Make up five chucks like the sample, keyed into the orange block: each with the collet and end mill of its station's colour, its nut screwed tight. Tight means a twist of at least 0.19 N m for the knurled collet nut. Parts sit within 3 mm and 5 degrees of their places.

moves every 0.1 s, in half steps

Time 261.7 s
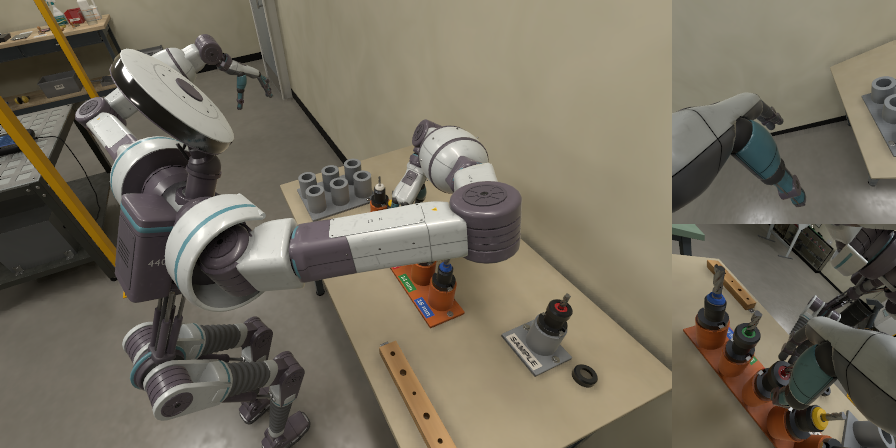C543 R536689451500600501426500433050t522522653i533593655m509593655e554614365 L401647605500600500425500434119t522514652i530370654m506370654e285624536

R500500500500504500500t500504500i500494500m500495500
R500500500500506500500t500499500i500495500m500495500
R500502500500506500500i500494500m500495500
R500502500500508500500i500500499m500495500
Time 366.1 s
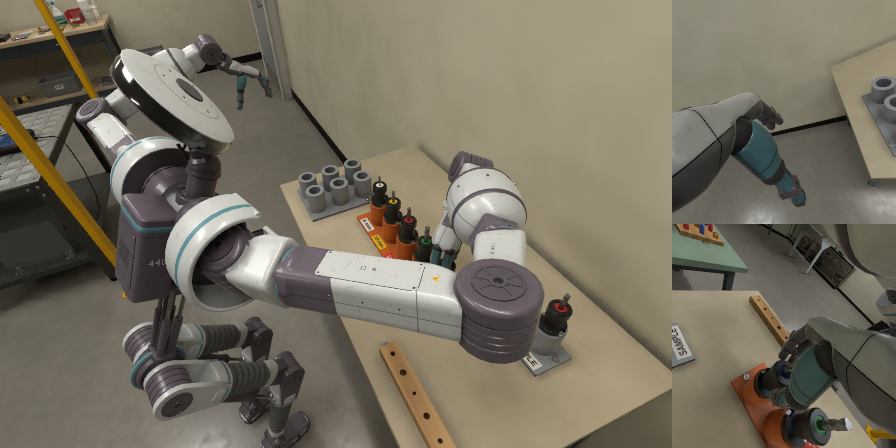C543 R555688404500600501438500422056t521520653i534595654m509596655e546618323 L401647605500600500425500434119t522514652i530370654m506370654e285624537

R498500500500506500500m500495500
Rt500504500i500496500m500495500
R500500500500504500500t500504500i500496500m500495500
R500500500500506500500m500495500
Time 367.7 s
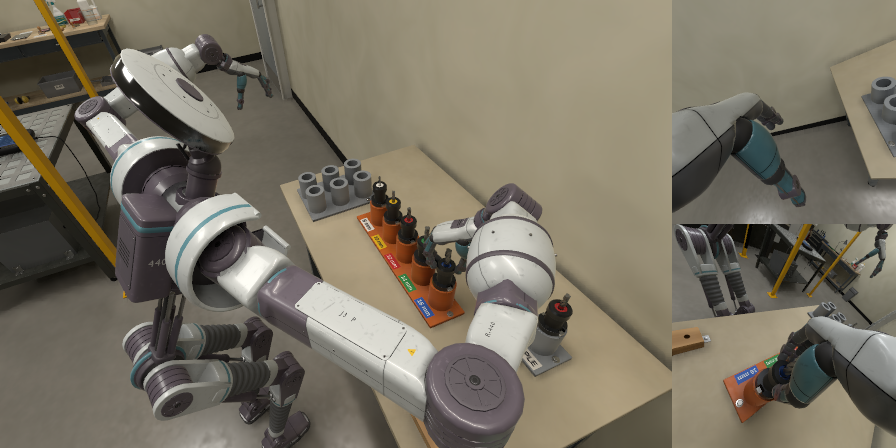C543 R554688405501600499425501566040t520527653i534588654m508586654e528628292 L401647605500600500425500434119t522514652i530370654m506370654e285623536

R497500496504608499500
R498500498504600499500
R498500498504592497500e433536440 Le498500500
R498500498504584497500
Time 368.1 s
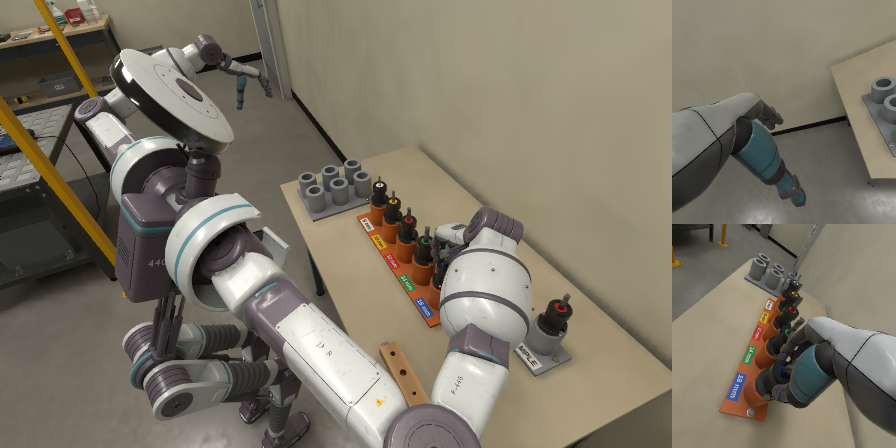C543 R554688404500600499488501599040t520527653i534588654m508587654e514635278 L401647605500600500425500434119t522514652i530370654m506370654e285623536

R498500498504580497500
R498500498502578498500t505531492
R498500500502576498500e480510487
R498500500502576498500
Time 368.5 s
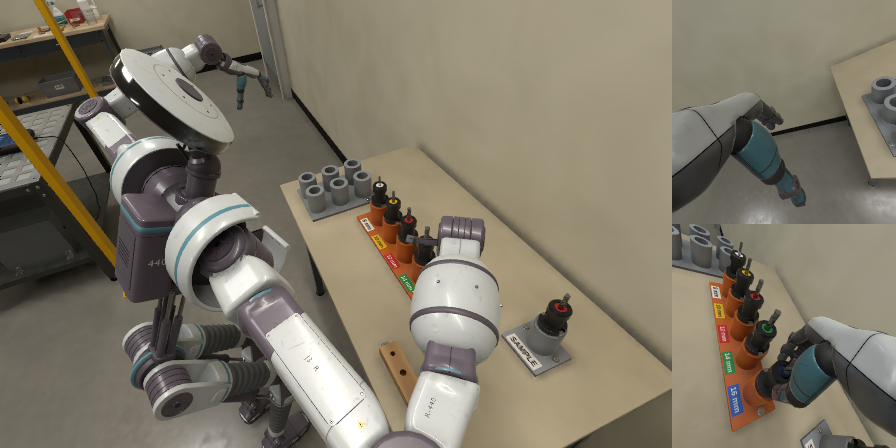C543 R554688404500600500543500590040t520527653i534588654m508587654e507638273 L401647605500600500425500434119t522514652i530370654m506370654e285623536

R498498500502578498500
R498500500500578498500
R498500502500578498500
R498498502498582498500
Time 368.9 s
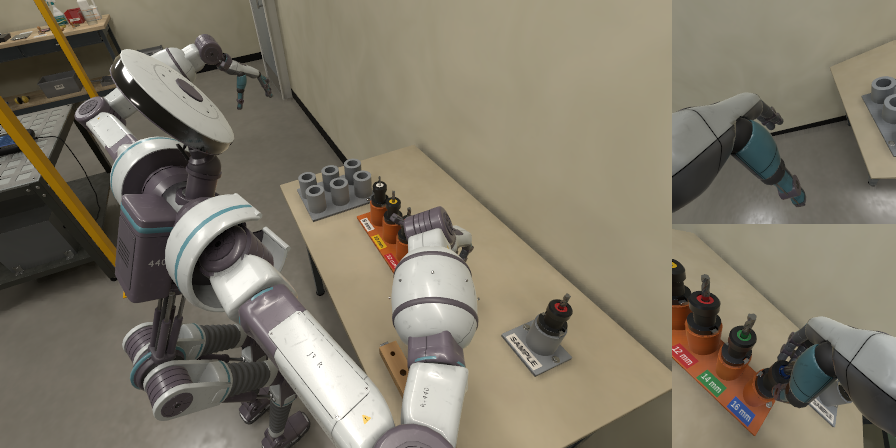C543 R554688404499600501585500553040t521527653i534588654m508587654e511636275 L401647605500600500425500434119t522514652i530370654m506370654e285623536

R498498502498588498500
R499500504498594498500
R499498504498598498500e594452602 Le500500498
R499498504498602498500
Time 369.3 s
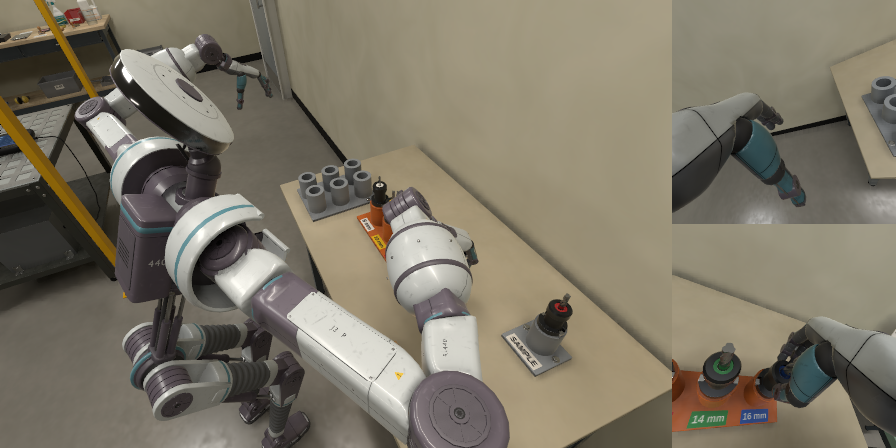C543 R554688404499600502599501489040t521528653i534589654m508587654e526630290 L401647605500600500425500434119t522514652i530370654m506370654e285623536

R499498504496606499500
R499498504494606501500e577458621 Le500502500
R501500504496600503500e556450604
R501498504496592501500e540438593
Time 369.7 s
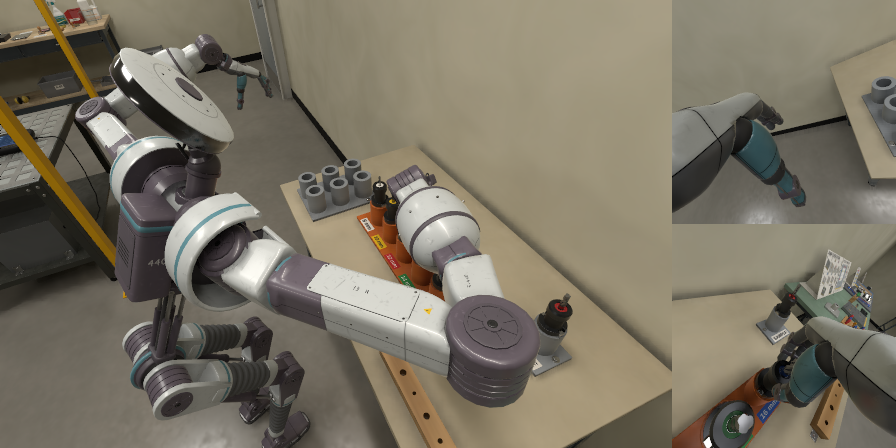C543 R554689404500600503565502424040t521528653i534589654m508587654e541620312 L401647605500600500425500433119t522514652i530370654m506370654e285623536

R501498504496572501500e526446569 Le500498500
R500498502496538501500
R500498502
R500498502498502500500
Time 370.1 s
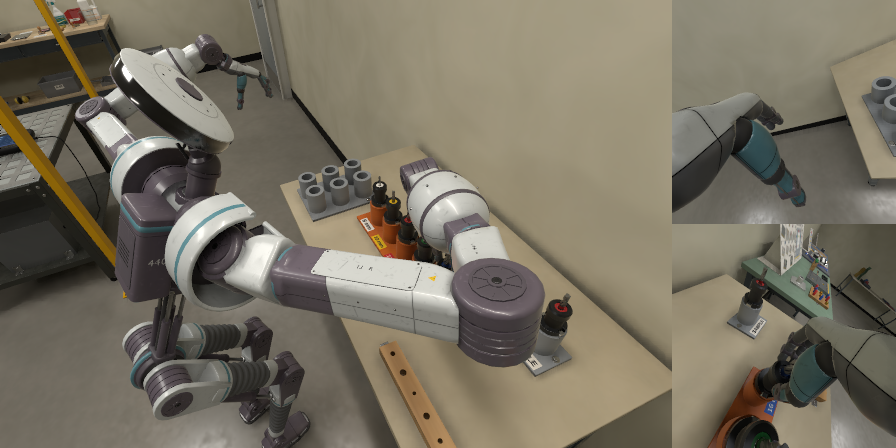C543 R554688404501600501537501407040t521528653i534589654m508587654e544614320 L401647605500600500425500434119t522514652i530370654m506370654e285623536

Rt505530491i497484496
hold
Rt502517496i499491498m500492497
R500498502500496500500t500502500i501499500m500499500
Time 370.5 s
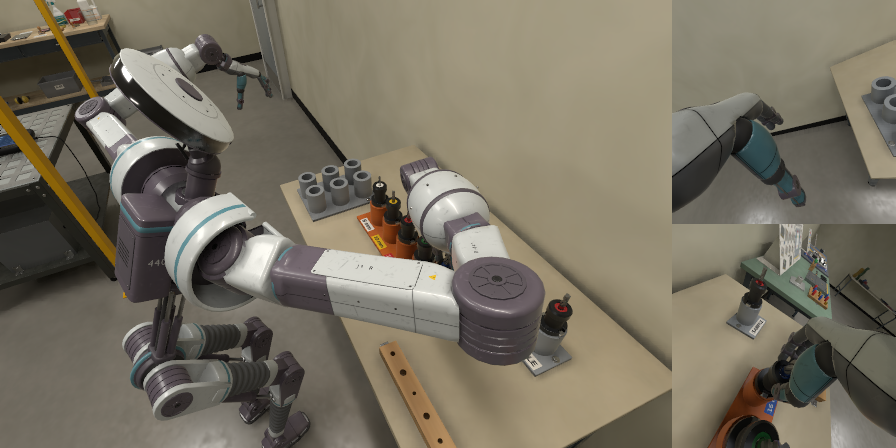C543 R554688404501600500536500407040t522528653i533589654m508587654e544614320 L401647605500600500425500434119t522514652i530370654m506370654e285623536

Rt499499500i501500500m500501500
R500498502500494500500
R500500502500492500500t500499500i499500500
R500500500500490500500t500499500i500501500m500500499
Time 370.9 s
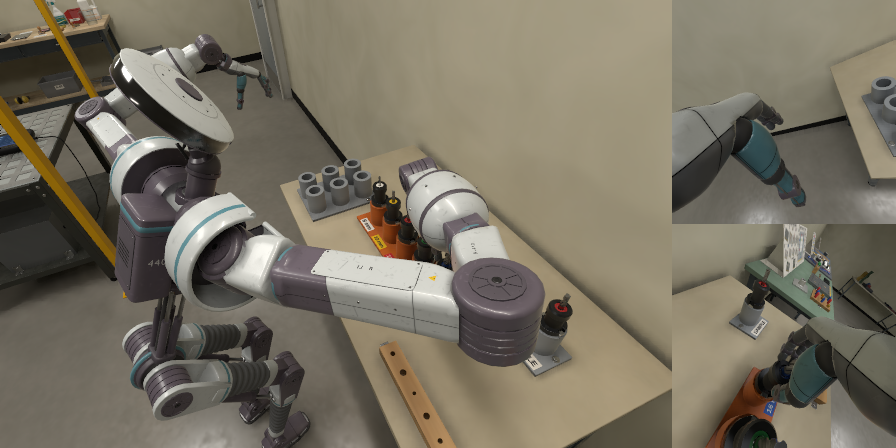C543 R554688404501600500540500408044t521526653i534591655m508589655e544614320 L401647605500600500425500434119t522514652i530370654m506370654e285623536

R500500500500482500500t500496500i500504500m500504500
R500500500500466500500t500494500i500507500m501508500
R500500500500444500500i499505500m501508500e481506461
R500500498500418500500i499502500m501503500
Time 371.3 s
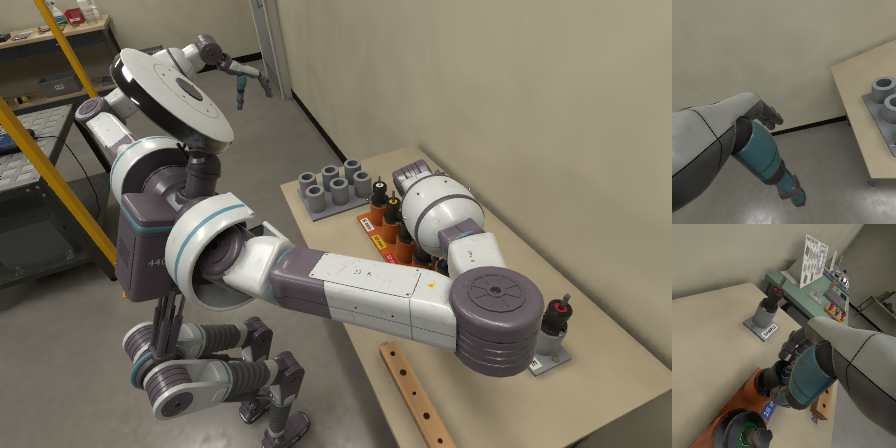C543 R554688405500600500561500421056t521521653i534597655m509596654e542615315 L401647606500600500425500433119t522514652i530370654m506370654e285623536

R500498498502400500500t500499500i500499500
R499498496502398500500
R499500496502402500500m500499500
R500500498502402498500
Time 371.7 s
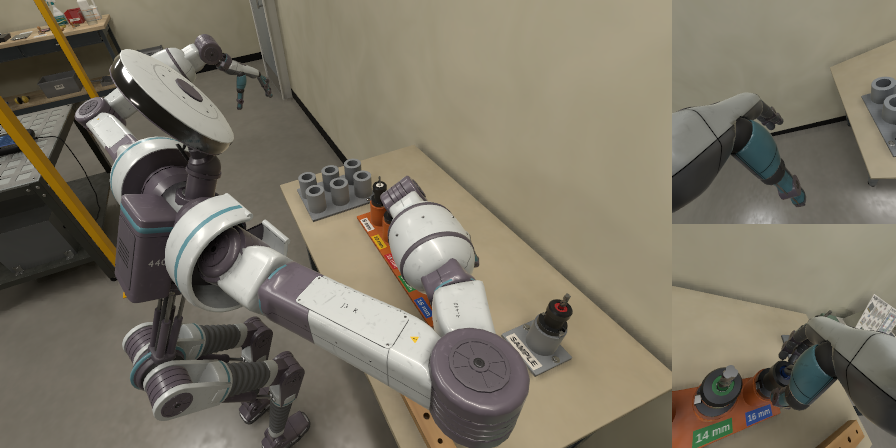C543 R554688405499600499598501480056t521520653i534596655m509596654e530625295 L401647605500600500425500434119t522514652i530370654m506370654e285624536

R500500498504402499500t500501500
R499500496504408499500
R501500496504412499500
R502500498504414499500
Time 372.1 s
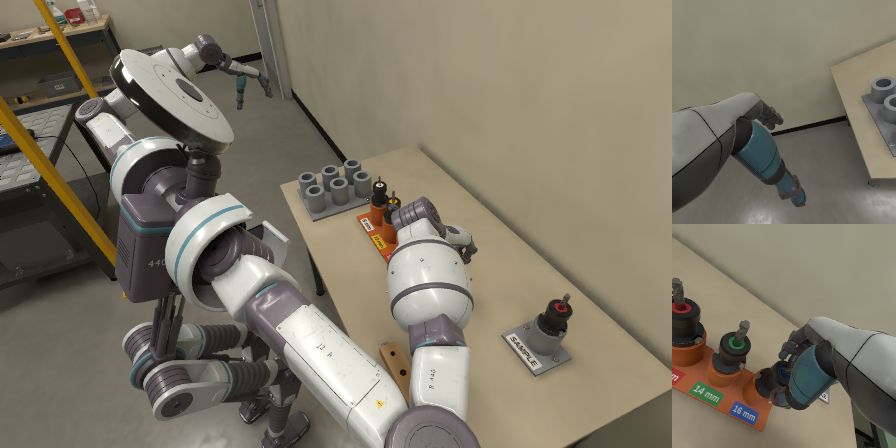C543 R554688404500600498589500546056t521520653i534596655m509596654e514637278 L401647605500600500425500434119t522514652i530370654m506370654e285624536

R502500500504418501500e451512462
R500500500504422501500
R502502500502424502500
R502500500502424502500
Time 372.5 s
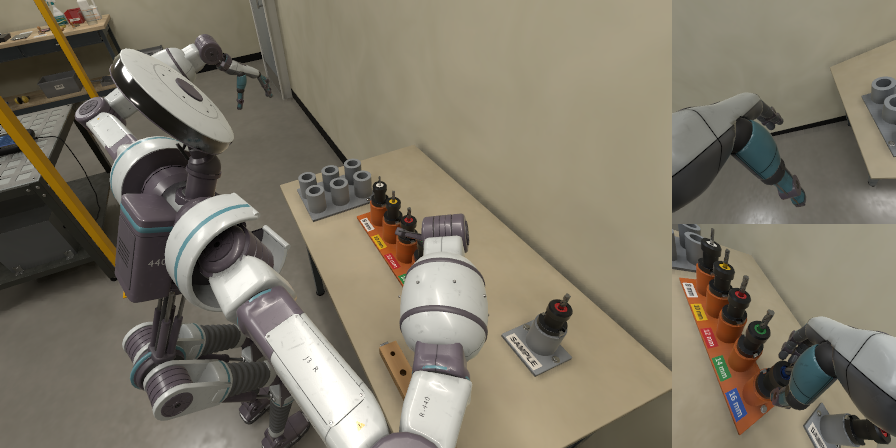C543 R554688404501600499549500587055t521520653i534596655m509596654e507638273 L401647605500600500425500434119t522514652i530370654m506370654e285623536

R502500500503424504500
R502500500503424504500
R500500500500420502500
R500500502500418502500
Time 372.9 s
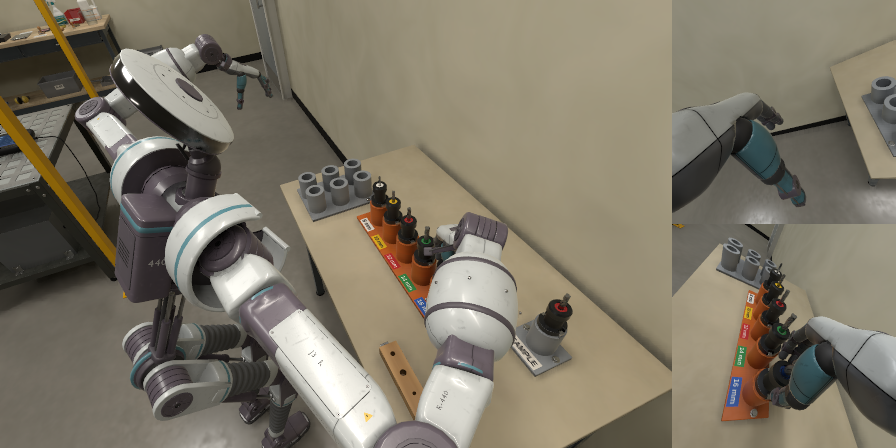C543 R554688404502600500495500600055t521520653i534596655m509596654e511636276 L401647605500600500425500434119t522514652i530370654m506370654e285623536

R500500502498412502500
R500500502498402502500
R500500502498394502500
R500500502496390503500e580460592 Le500500498
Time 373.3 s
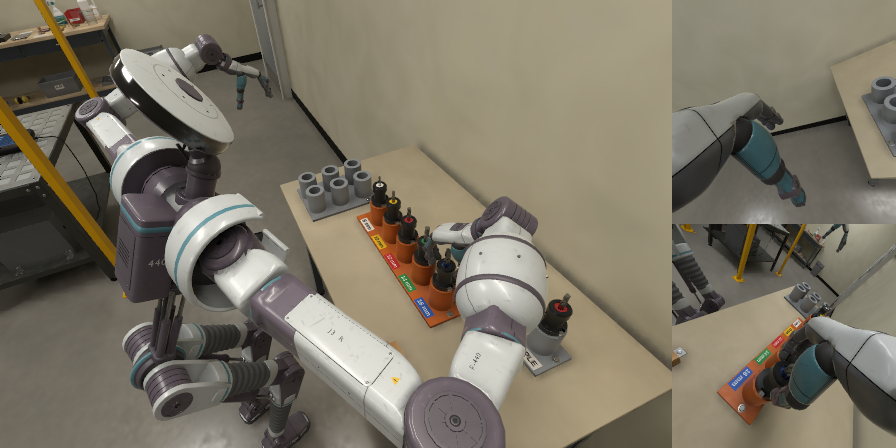C543 R554688404502600502432500574055t521520653i534596655m509596654e524631288 L401647605500600500425500434119t522514652i530370654m506370654e285623536

R500500502496388503500
R501496504496388503500
R498502502494390501500e561466599
R498500502496390499500e550460591
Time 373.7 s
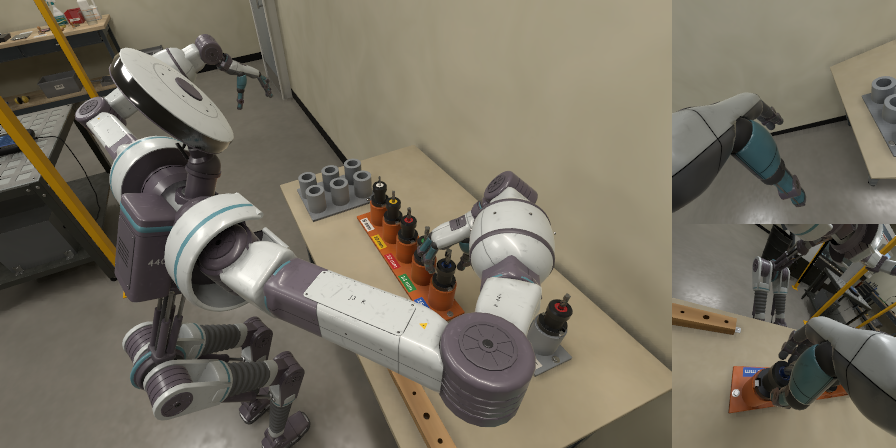C543 R554689404501600502400501503055t521520653i534596655m509596654e538624307 L401647605500600500425500433119t522514652i530370654m506370654e285623536

R498498502496388501500
R498498500494388499500e535478575
R498498502496406499500
R500498502496436499500
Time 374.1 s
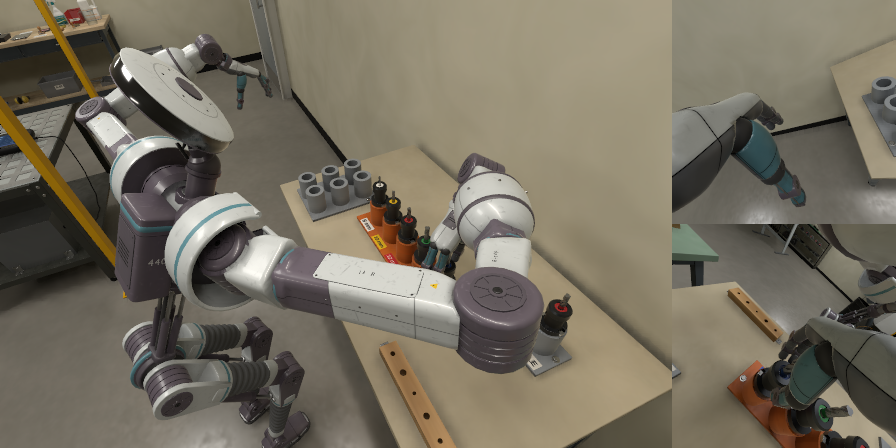C543 R554688405500600502426501433055t521520653i534596655m509596654e545618320 L401647606500600500425500433119t522514652i530370654m506370654e285623536

R500502500496464499500
R500500500
hold
hold
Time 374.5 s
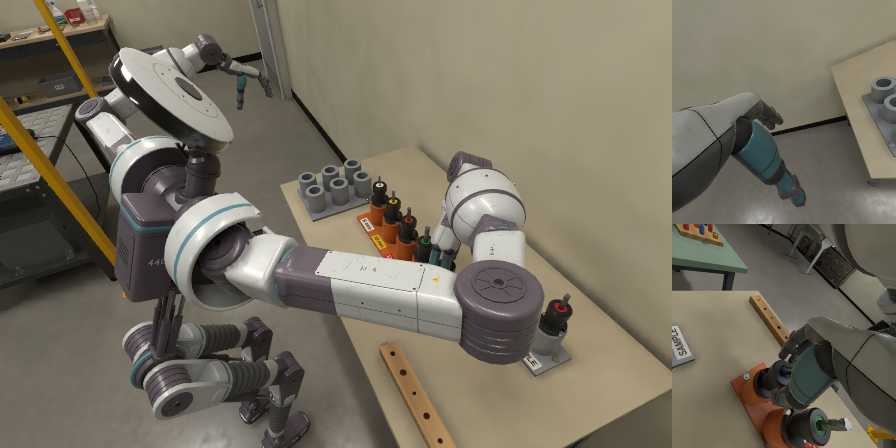C543 R554688405501600500438501422055t521520653i534596655m509596654e546618323 L401647605500600500425500434119t522514652i530370654m506370654e285623536

hold
R500500500500502500500t500504500i500496500m500496500
R500500500500504500500t500505500i500495500m500495500
R500502500500504500500t500505500i500495500m500495500
R500502498500504500500t500504500i500495500m500495500e497492496
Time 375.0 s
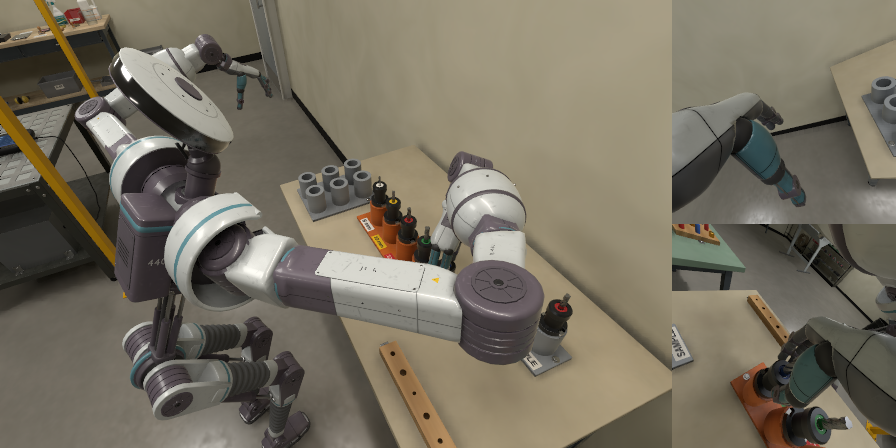C543 R554688405501600500436501423046t521525653i534591655m509591654e546618323 L401647605500600500425500433119t522514652i530370654m506370654e285623536

R500500498500506500500t500504500i500495500m500495500e497492496
R500498500500506500500t500499500i500499500m500495500
R500500500500508502500t501501500i500499500m500499500
R500502500500514502500t501513498i499493499m500495498
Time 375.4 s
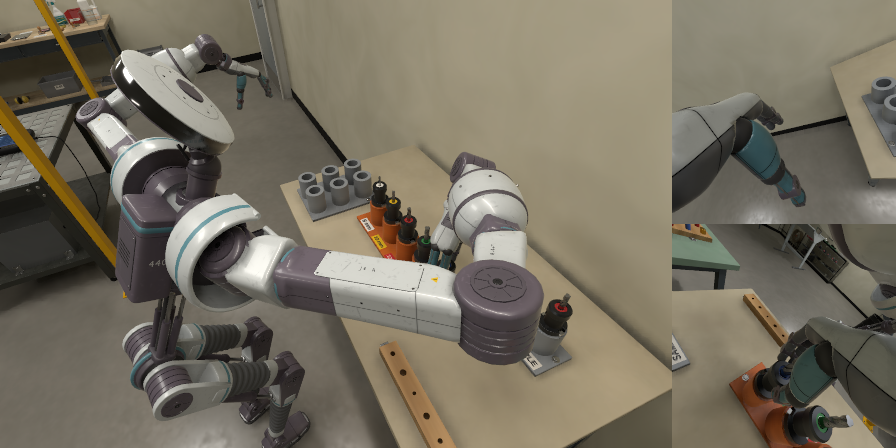C543 R554688404500600500432500427044t521524654i534589655m509588655e545618322 L401647605500600500425500434119t522514652i530370654m506370654e285624537

R500502500500526500500t502525494i498488497m499490496
R500500500500542500500t504533491i498484496m499486495
R500500500502570500500e486512466
R500500500502598500500t504532491i498483496m500485495
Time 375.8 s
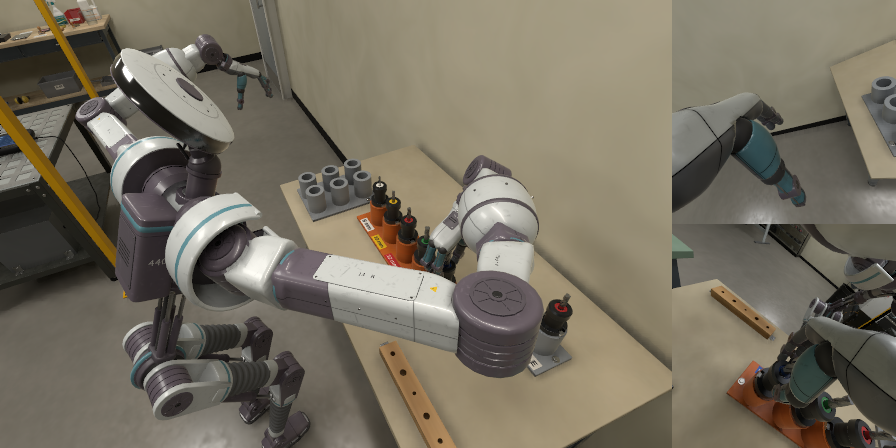C543 R554689405501600500409501459040t521527653i534588655m509586654e544620318 L401647606500600500425500434119t522514652i530370654m506370654e285624536

R500500498502612500500e463520427
R499500496502614502500
R500500498502614502500
R499500496502616500500
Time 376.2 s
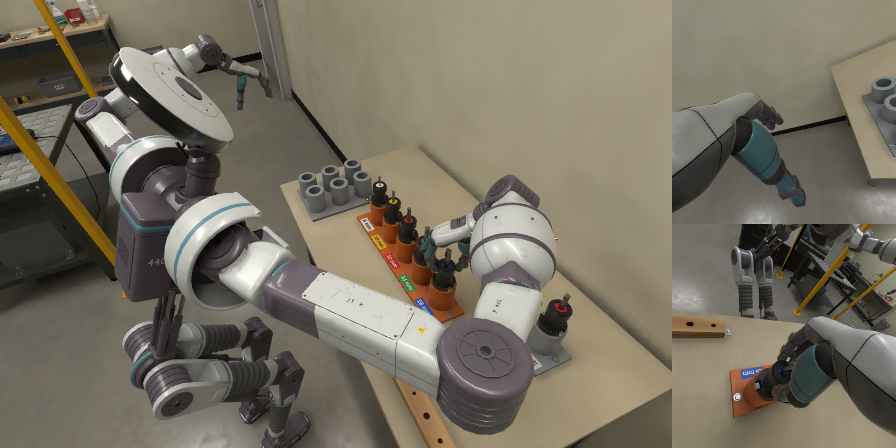C543 R554689405500600499408501539040t520527653i534587654m509586654e535625302 L401647605500600500425500434119t522514652i530370654m506370654e285623536

R497500496504616499500
R497500496504612499500
R497500496504604499500e419540416
R498500498504596499500
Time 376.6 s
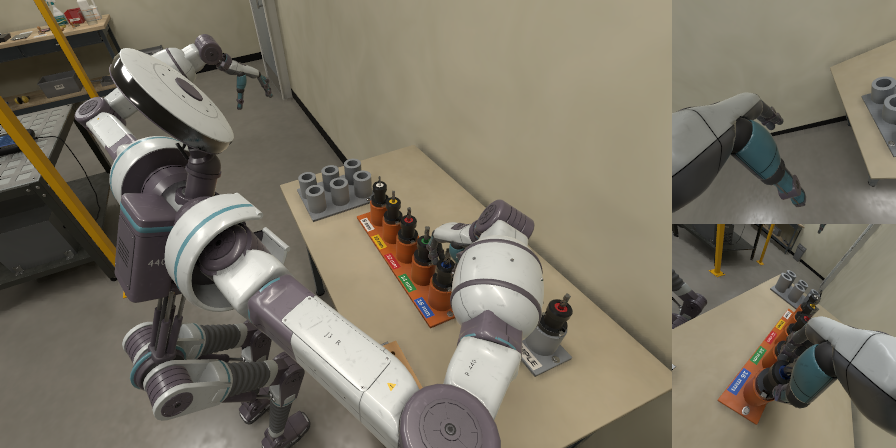C543 R554689405500600499463501593040t519527653i534587654m509586654e520632284 L401647605500600500425500433119t522514652i530370654m506370654e285623536

R498500498504590497500e433538442 Le500504502
R498500498502584498500
R498500498502580498500t506532491
R498500498502578498500
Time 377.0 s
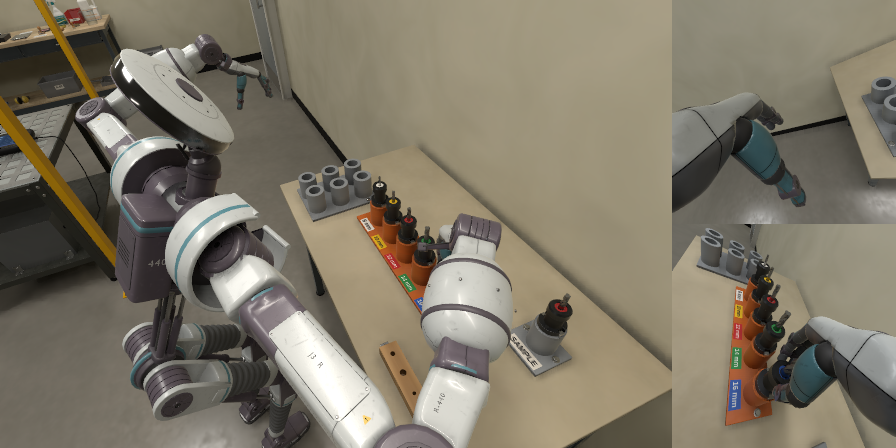C543 R555689404499600500523500597040t520527653i534588655m509586654e510637275 L401647605500600500425500434119t522514652i530370654m506370654e285624537

R496498499502578498500e475514484
R496498501502576498500
R496498501500576498500
R496498501500578498500
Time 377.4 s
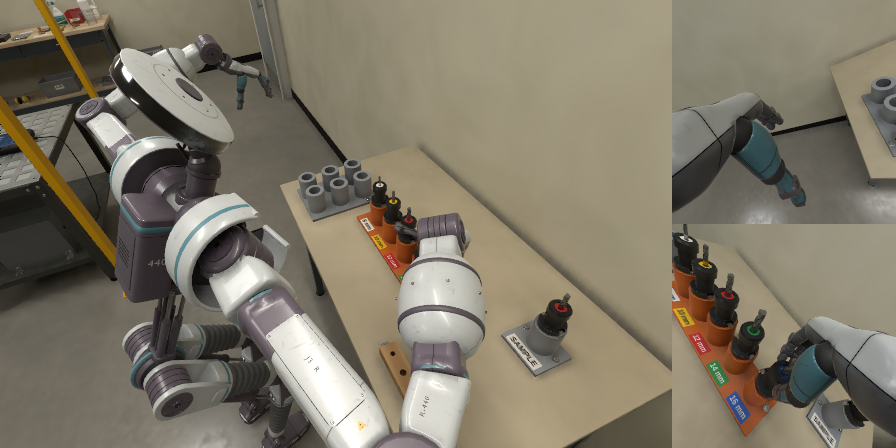C543 R554689404499600501571500571040t520527653i534588655m509587654e507638273 L401647605500600500425500433119t522514652i530370654m506370654e285624537

R496498503500578498500
R496498503500582498500
R496498503498588498500
R496498503498592498500
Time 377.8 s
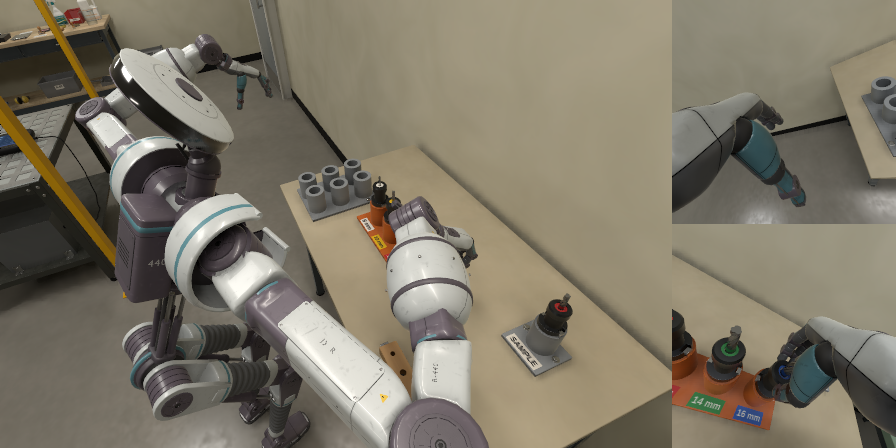C543 R554689404499600502599500517040t520527653i534588655m509587654e517633281 L401647605500600500425500433119t522514652i530370654m506370654e285624537

R499498504496596499500t506532491e594454602 Le500500498
R499498504496602501500
R499498504496606501500e590452623
R499498506496606501500
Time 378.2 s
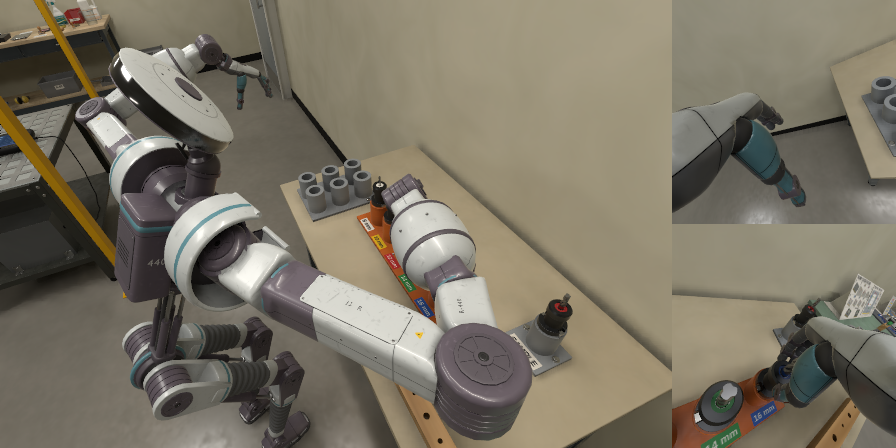C543 R554689404500600503584502446040t521527653i534588655m509586654e534625301 L401647605500600500425500434119t522514652i530370654m506370654e285624537

R499498506496600501500e559454610
R499498506496592501500e543440596
R501496504496576501500e528442570 Le500498498
R501496504496542501500
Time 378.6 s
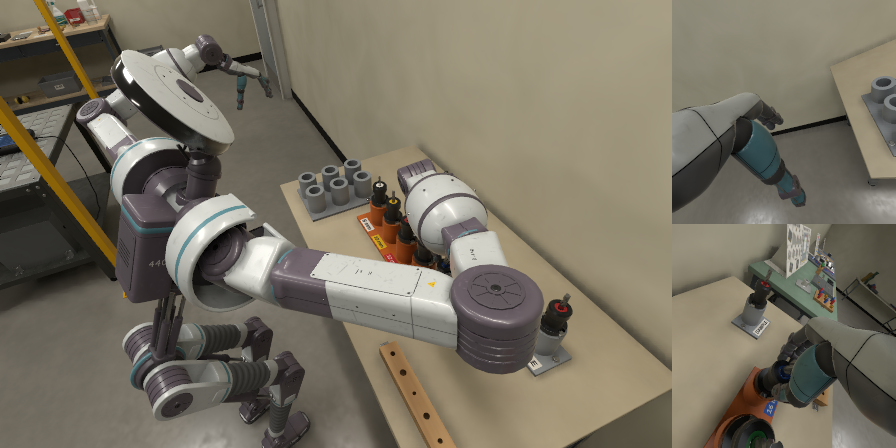C543 R554689404501600501538501408040t521527653i534588655m509587654e543615318 L401647606500600500425500434119t522514652i530370654m506370654e285624537

hold
R500498502498502502500
hold
hold
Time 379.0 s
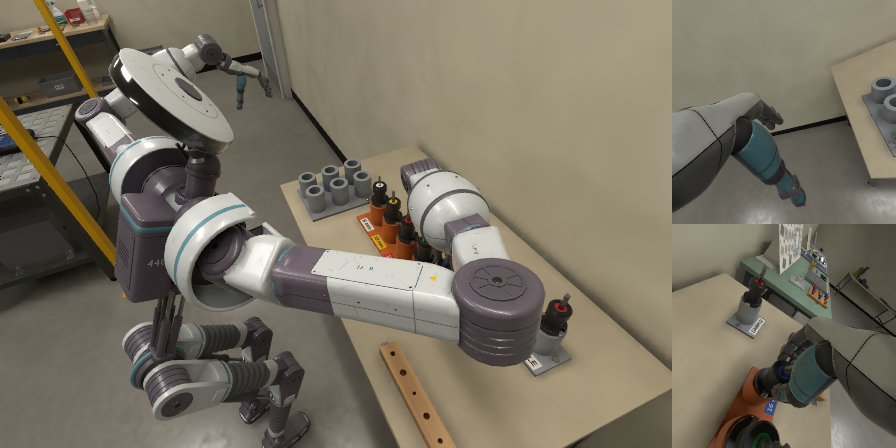C543 R554689404500600500536500407040t521527653i534588655m509587654e544614320 L401647605500600500425500434119t522514652i530370654m506370654e285623536

R500498502500496500500t503520496i499490498m499491498
R500498502500494500500t501503500i500498500m500498500
R502498502500494500500t500499500i500501500m500501500
R502498502500494500500
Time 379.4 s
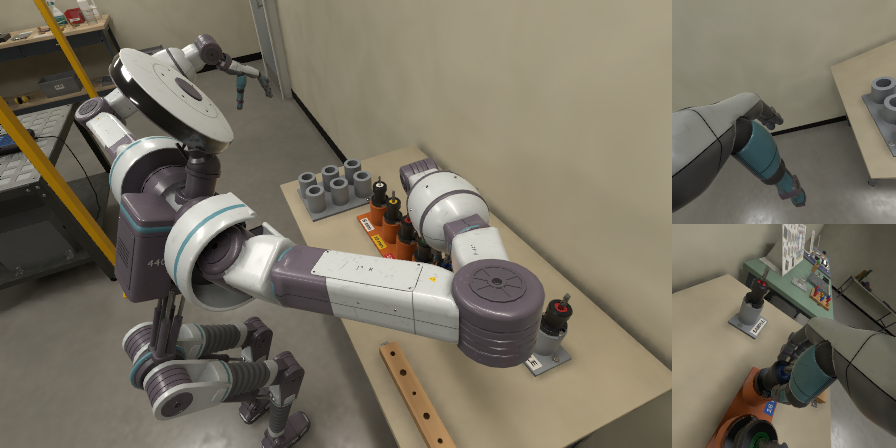C543 R554689404500600500538500408043t521525654i534590655m509588655e544614320 L401647605500600500425500434119t522514652i530370654m506370654e285623536

R500498502500490500500t500500499
R500500502500486500500t500500499i500501500m500501500
R500500502500472500500t500496500i500503500m500504500
R500500500500456500500t500493500i500507499m500508499
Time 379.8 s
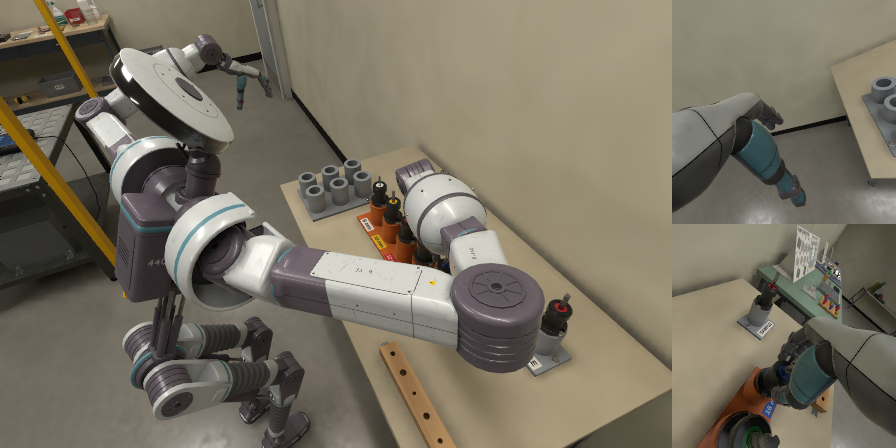C543 R554689405500600500553500415049t521523653i534592655m509592655e543615318 L401647605500600500425500434119t522514652i530370654m506370654e285623536

R500500498500428500500t500495500i500506499m500508499e472510444
R500500498502406500500t500498500i500502500m500504500
R498498498502398498500m500500501
R499498496502400498500
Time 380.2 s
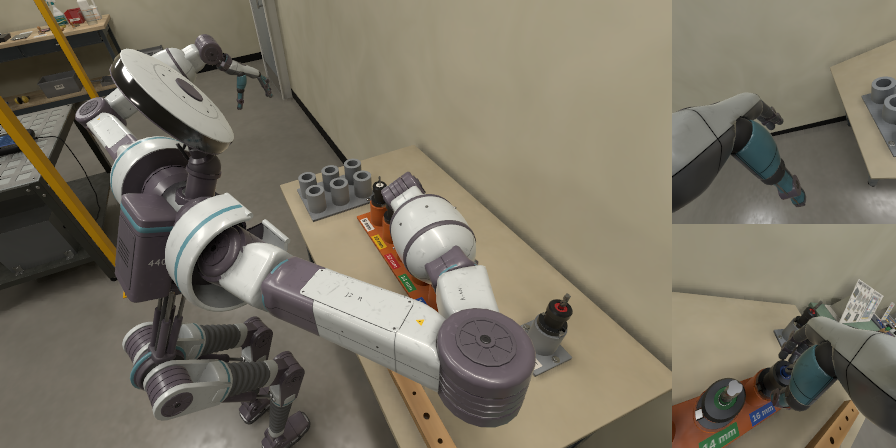C543 R554689405500600499594500465057t521519653i534596655m509597655e535620303 L401647605500600500425500434119t522514652i530370654m506370654e285624536

R500500498502404500500t501501500m500499500
R500502498504404499500
R500500498504404499500
R501498496504408499500
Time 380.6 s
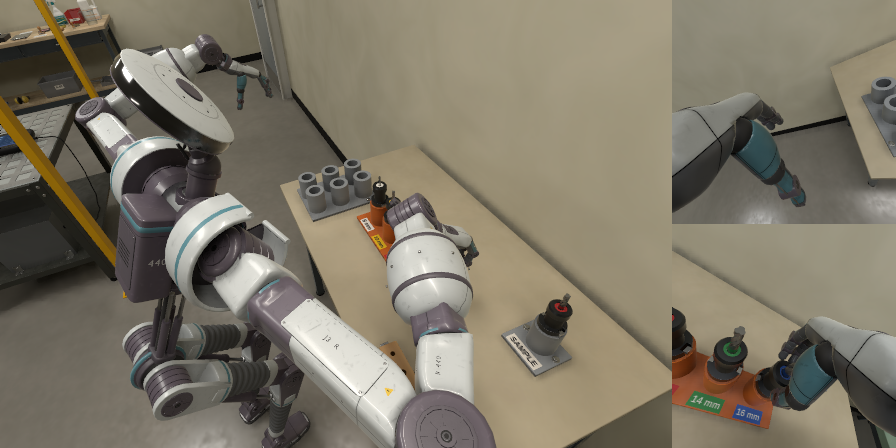C543 R554689405500600499595500533056t521520653i534596655m509596655e519633283 L401647605500600500425500434119t522514652i530370654m506370654e285624536

R502500498504410499500e427532437
R502502498504414501500
R502500498504418501500
R502498500504422501500
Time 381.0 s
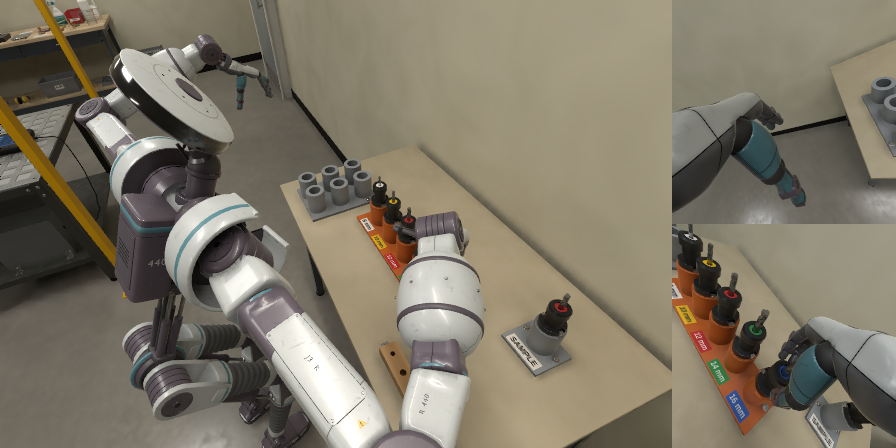C543 R554689404501600499559500581056t522520653i534596655m509596655e508638273 L401647605500600500425500434119t522514652i530370654m506370654e285624536

R502500500502424502500
R502502500502424502500
R500500500502424502500
R500500500500422502500
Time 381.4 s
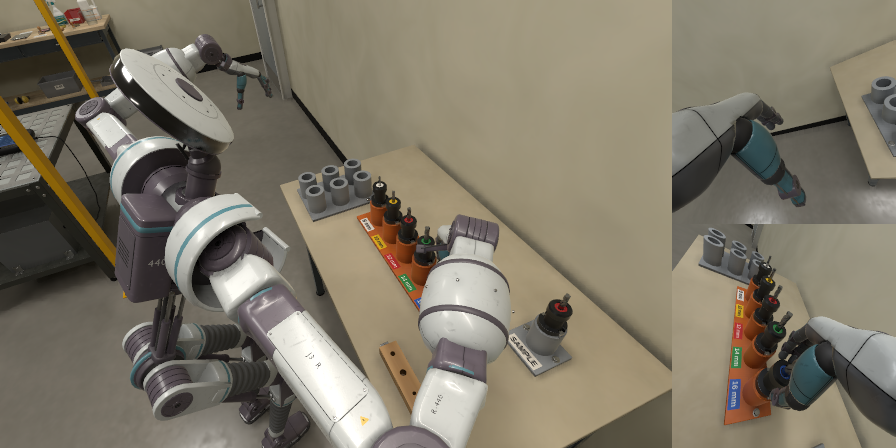C543 R554689404502600500507499600056t522520653i534596655m509596655e509637274 L401647605500600500425500434119t522514652i530370654m506370654e285624536

R500500502499418504500
R500500502499416504500
R500500502498408502500
R500500502498398502500
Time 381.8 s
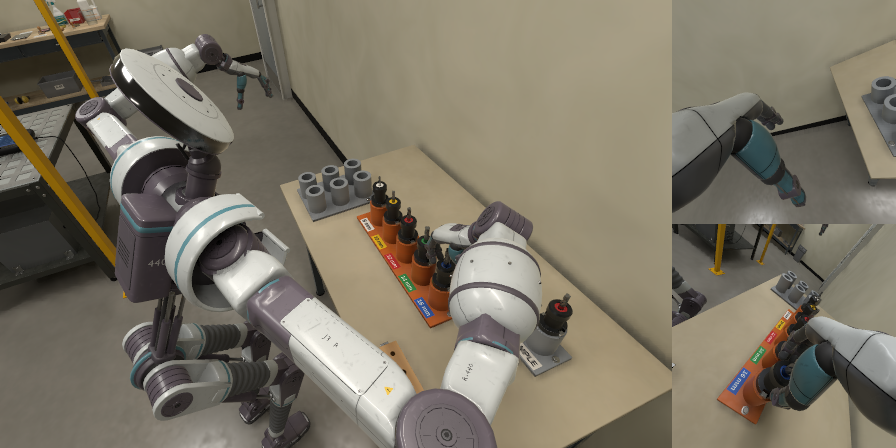C543 R554689404502600501446500584056t522520653i534596655m509596655e519632283 L401647605500600500425500434119t522514652i530370654m506370654e285624537

R500500502498390502500e580464590 Le500500498
R500500502498386502500
R501498504496384501500e574462603
R498502502494386501500
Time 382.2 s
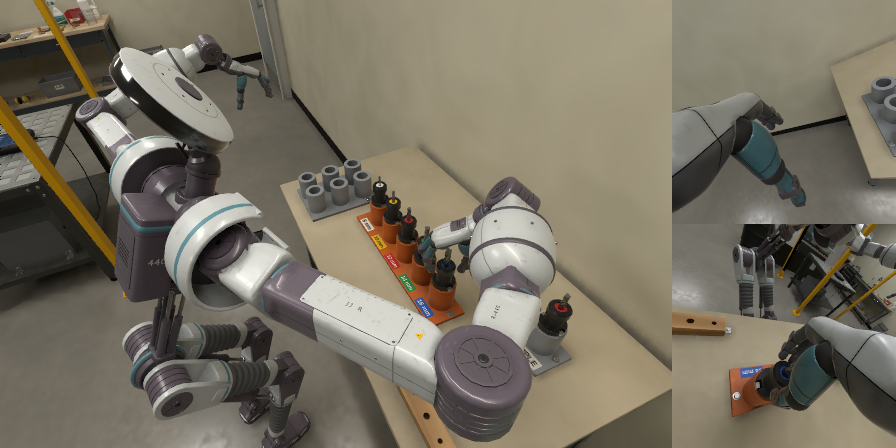C543 R554689404501600502402501518056t522520653i534596655m509596655e534626301 L401647605500600500425500433119t522514652i530370654m506370654e285624537

R499500504494406501500e549466585 Le502498500
R498498502496436503500
R500496500496466501500
hold
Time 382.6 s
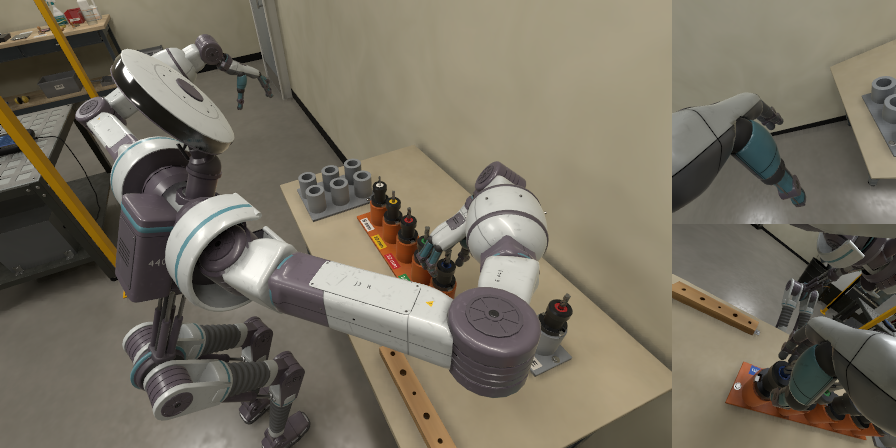C543 R554688405500600501402500479056t522520653i534596655m509596655e541621312 L401647606500600500425500434119t522514652i530370654m506370654e285623536

hold
hold
R500500500500502500500i500499500m500499500
R500500500500504500500t500504500i500495500m500496500
R498500500500504500500t500505500i500495500m500495500
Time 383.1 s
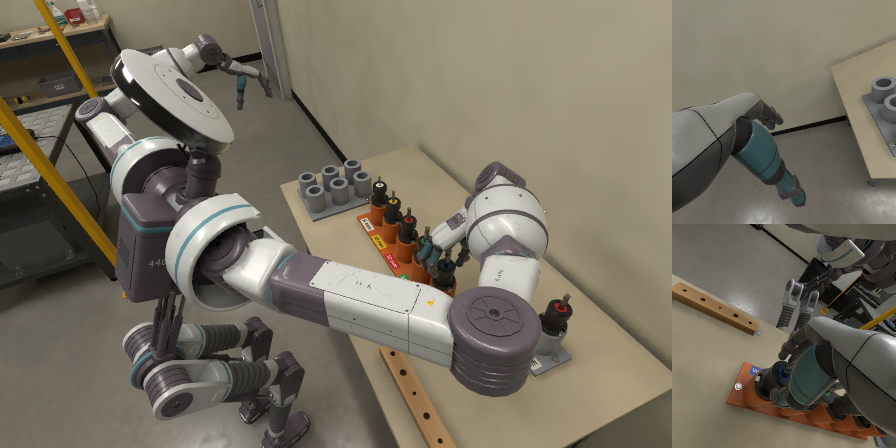C543 R554689404500600501402500479053t522521653i534594655m509595654e541621313 L401647605500600500425500434119t522514652i530370654m506370654e285623536

R498502500500504500500i500494500m500495500
R500502500500506500500t500499500i500495500m500495500
R500502500500506500500i500494500m500495500
R500500500500508500500i500494500m500495500
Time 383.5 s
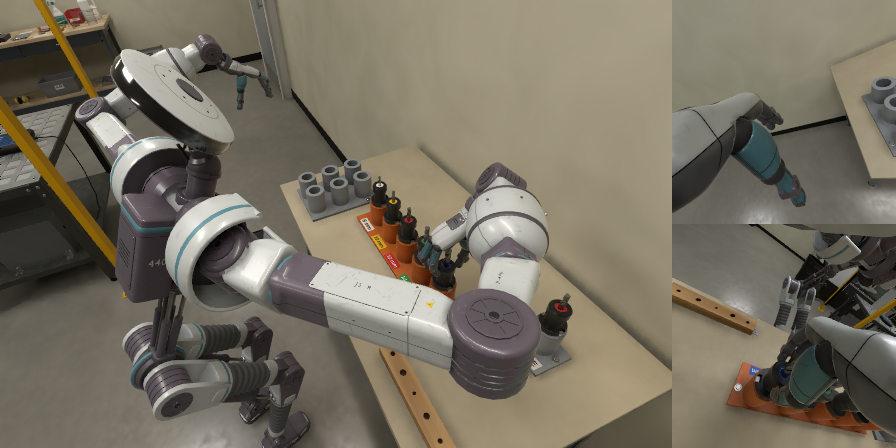C543 R554689405500600500401500483046t522522653i534588655m509589655e541622312 L401647605500600500425500434119t522514652i530370654m506370654e285623536

R500500500500514500500t500505499i499497499m500498499
R502502500500526500500t501518497i498492498m500493497
R502502500500542500500t502529494i498487496m500488495e483504470
R500500498500568500500t503530493i498485496m499486495
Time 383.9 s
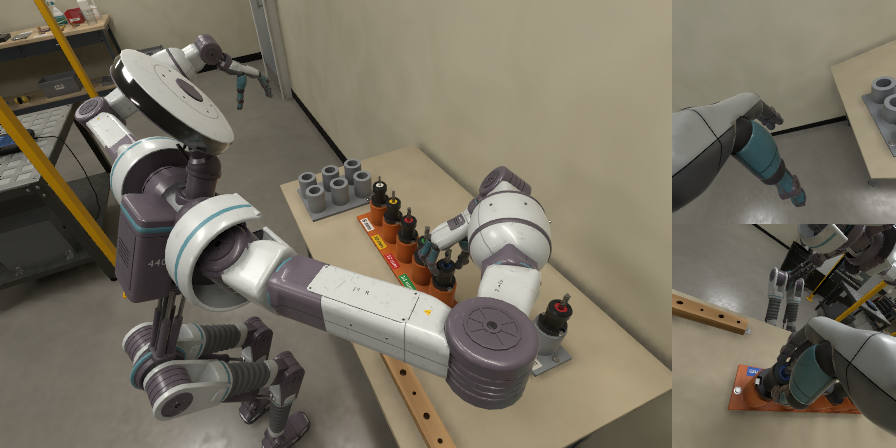C543 R554689404500600500400500501041t521525653i534586654m509587654e539623308 L401647605500600500425500434119t522514652i530370654m506370654e285623536

R500500498502592500500t503531493i498483496m499484495
R500500498502604500500
R500500498502608500500
R500500498504608499500
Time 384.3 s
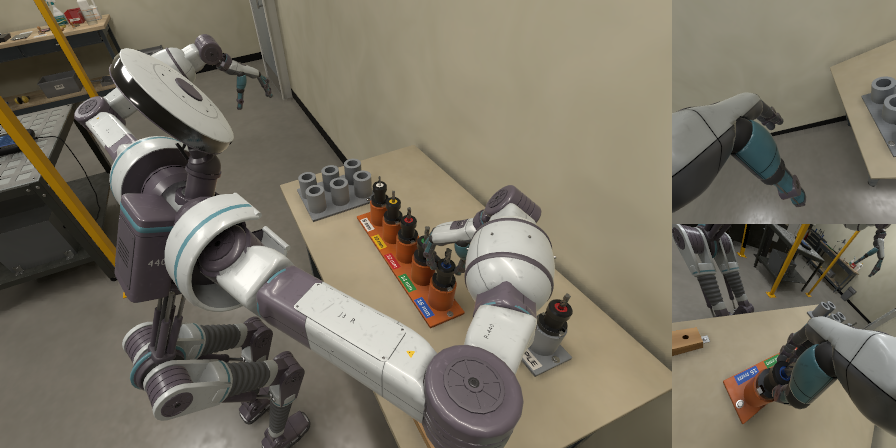C543 R554689405500600499425501566040t520526653i534585655m508587654e528629292 L401647605500600500425500433119t522514652i530370654m506370654e284623536

R500500498504606499500
R499500496504600499500e425538427
R499500496504592499500
R500500498504584497500e444530455 Le500504502
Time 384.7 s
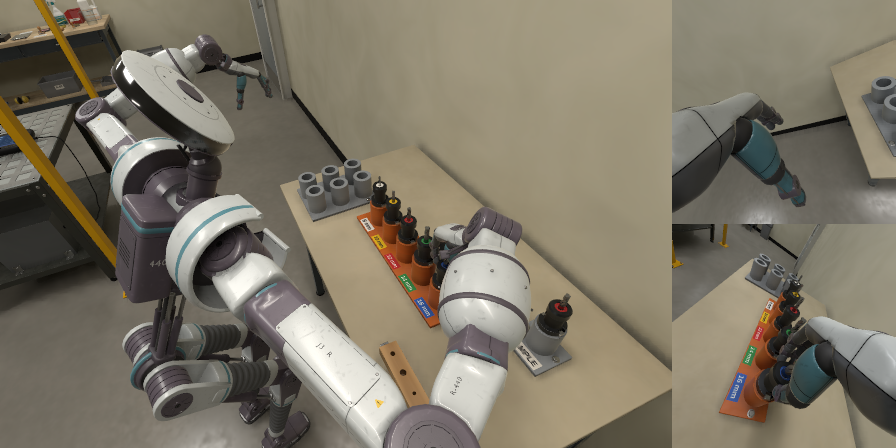C543 R554689405500600500488500599040t519526653i534585655m508587654e514635278 L401647605500600500425500434119t522514652i530370654m506370654e285624536

R500500498502580498500
R500500498502578498500t506530492
R499500496502578498500e475514484
R500500498502576498500
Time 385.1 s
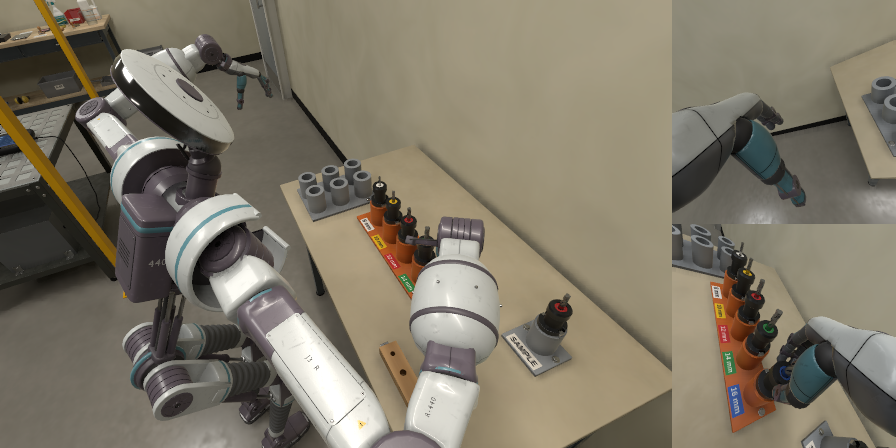C543 R554689405500600500543500590040t520526653i534586655m508587654e507638273 L401647605500600500425500434119t522514652i530370654m506370654e285624536

R500500498500576498500
R498500498500578498500
R498500498500582498500
R498500500500584498500
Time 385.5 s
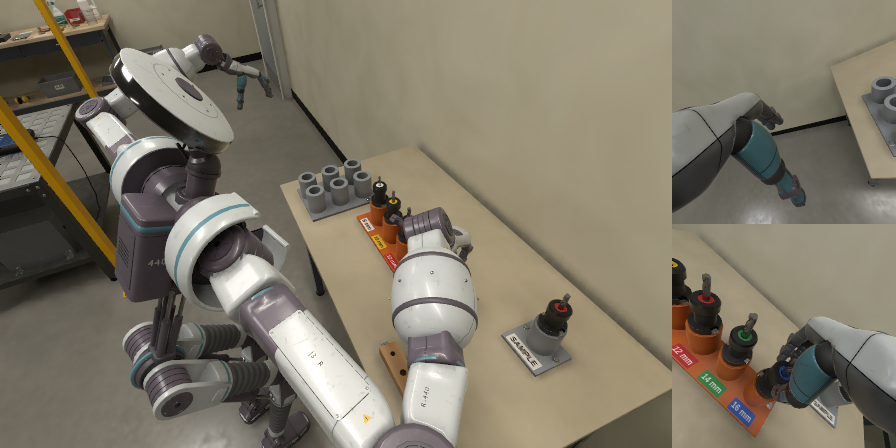C543 R554689405500600501585500553040t521527653i534586655m508587654e511636275 L401647605500600500425500434119t522514652i530370654m506370654e285623536

R498500500498588498500
R498500500498590500500
R498498500498580498500
R498498500496566499500
